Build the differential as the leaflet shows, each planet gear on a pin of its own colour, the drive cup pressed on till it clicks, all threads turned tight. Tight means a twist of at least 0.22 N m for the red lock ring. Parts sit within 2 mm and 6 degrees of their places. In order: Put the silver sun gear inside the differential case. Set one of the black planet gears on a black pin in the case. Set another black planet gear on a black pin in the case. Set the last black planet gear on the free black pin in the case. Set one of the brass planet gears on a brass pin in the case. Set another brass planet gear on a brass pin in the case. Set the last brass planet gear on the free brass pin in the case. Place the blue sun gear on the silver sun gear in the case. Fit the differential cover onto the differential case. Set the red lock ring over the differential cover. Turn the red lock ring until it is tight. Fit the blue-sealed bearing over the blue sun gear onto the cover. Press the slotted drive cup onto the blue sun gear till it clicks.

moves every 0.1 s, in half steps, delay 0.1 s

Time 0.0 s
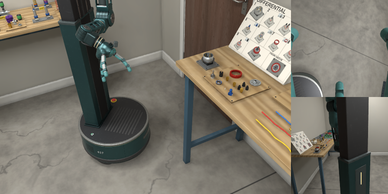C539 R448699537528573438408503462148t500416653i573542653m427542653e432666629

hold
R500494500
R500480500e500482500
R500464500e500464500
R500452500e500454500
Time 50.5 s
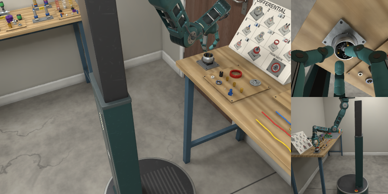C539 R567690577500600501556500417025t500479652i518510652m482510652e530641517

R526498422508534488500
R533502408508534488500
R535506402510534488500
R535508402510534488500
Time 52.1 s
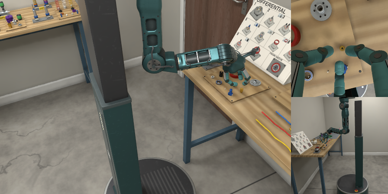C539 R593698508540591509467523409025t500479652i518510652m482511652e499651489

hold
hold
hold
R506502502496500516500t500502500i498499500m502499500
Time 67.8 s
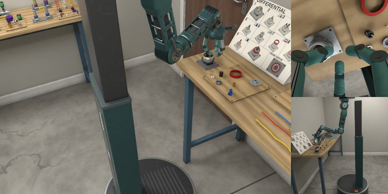C539 R574689559510599504452508413026t500479653i519511652m482510653e513649500

R533516400508512484500
R533518402508512482500
R533518404508512482500
R531520406508512482500
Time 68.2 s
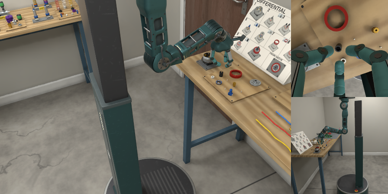C539 R581692538522597510446520418026t500479653i519511652m482510653e502651489

R529522414508512482500
R522526430508512482500
R516524452506512484500
R508514474504508490500
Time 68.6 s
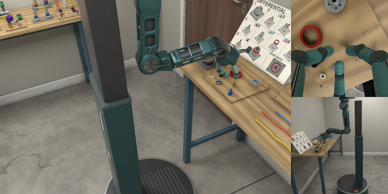C539 R587697521535593514443532425026t500479653i519511652m482510653e493650487

hold
hold
hold
R506506504494500514500t500501500i499500500m501499500
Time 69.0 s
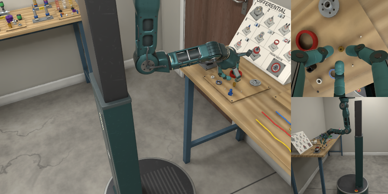C539 R588698519538591514442535426026t500479653i519511652m482510653e491650487

R512510506490500528500t500504499i495497498m505497498
R518512506486500536500t500502500i498499500m502499500
R516516506486500538500t500502499i498499499m502499499
R512518504488500538500t500504498i495497498m505497498
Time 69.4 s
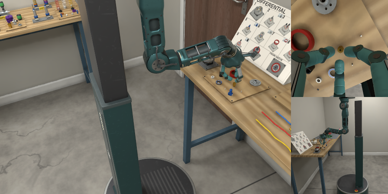C539 R590700520520598507437518424020t500482652i516509652m485509652e501651488

R506520502488500534500t500501500i500500501m501500500
R502520500492500522500t500503500i497498499m504498499
R500520500t500503499i496498498m504498498
R498518500t500499501i501501501m498501501
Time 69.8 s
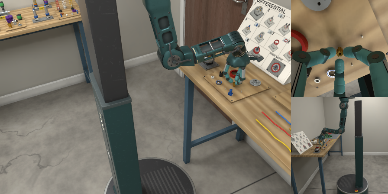C539 R590705520499600500435499424014t500484652i514508651m487507651e515650492

R498514500
R500508500
hold
Rt500499500
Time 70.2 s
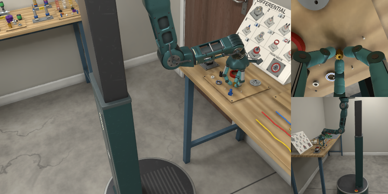C539 R590707520500600500435500424018t500483652i515509652m485508652e515650492

hold
Rt500503500i498499500m502499500
Rt500505500i496498500m504498500
Ri496497500
Rt500505500i495497500m504498500
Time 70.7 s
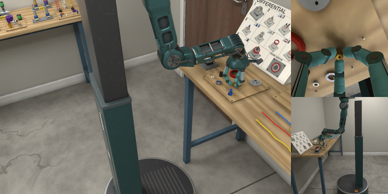C539 R590707520500600500435500424013t500486653i513508653m487507652e515650492

Rt500505500i495497500m504498500
Rt500501500i499500500m504498500
Rt500503498i496497497m504498498
Rt500506496i491495494m508496495
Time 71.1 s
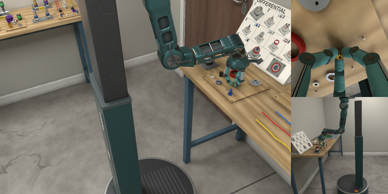C539 R590707520500600500435500424009t500488653i511507654m489506653e515650492

Ri492495495m506496495
R500494500t500504498i494497497m505497497
R500484500
R500472500
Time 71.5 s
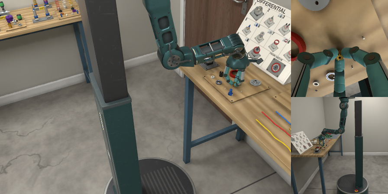C539 R590706520500600500435500424007t500488652i511506652m490506652e515650492

R498462506
R490460530500496500500
R480464560500490500500
R471470586500488500500
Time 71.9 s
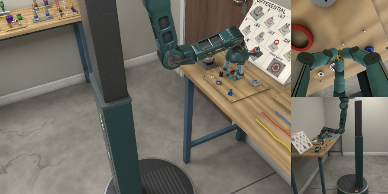C539 R589699524500600500437500423007t500488652i511506652m490506652e515650492

R467474602500488500500
R465478608500488500500
R463480608500488500500
R463482608500488500500
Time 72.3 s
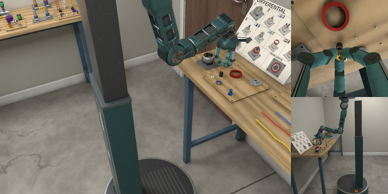C539 R582694545500600499444500417007t500488652i511506652m490506652e516649497

R465484608502488500500
R465488604502486502500
R467492596502486502500
R474498576500488500500t500505498i494496497m506496497
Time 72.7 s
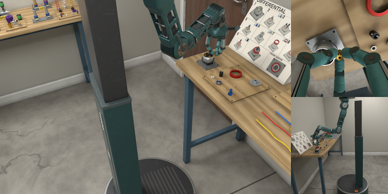C539 R575691567500600499452499412007t500488652i511506652m490506652e520647506

R480504554502490500500i493496496
R490504528502494500500
hold
R500498500
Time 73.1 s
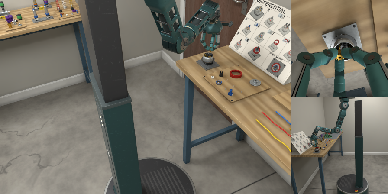C539 R571691577500600500457500410007t500488652i510506652m490506652e521645512

hold
R500500500
R502504500
R502508500
